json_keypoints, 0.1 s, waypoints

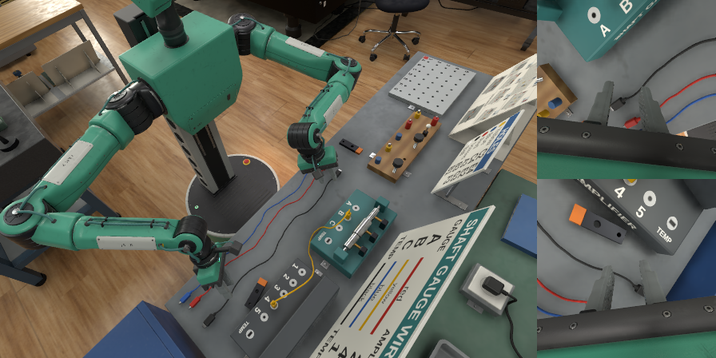R 620 -400 920, 44 -11 -89, 67 -62 41, 32. L 619 46 933, 29 19 -94, -73 -59 -35, 32. Base. Camera 903 -407 1726, -45 34 -82, 73 67 -11
{"right": {"points": [566.8, -387.8, 1026.5, 602.4, -384.4, 909.0, 637.3, -416.5, 930.2]}, "left": {"points": [583.7, 22.7, 1045.3, 600.1, 30.7, 923.9, 637.9, 61.2, 942.1]}, "base": [0.0, 0.0, 0.000]}

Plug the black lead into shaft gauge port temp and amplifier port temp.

{"right": {"points": [579.4, -391.3, 1025.3, 598.9, -401.9, 904.6, 639.6, -427.3, 924.6]}, "left": {"points": [591.7, 22.1, 1041.7, 593.4, 44.3, 920.9, 636.9, 67.8, 937.0]}}
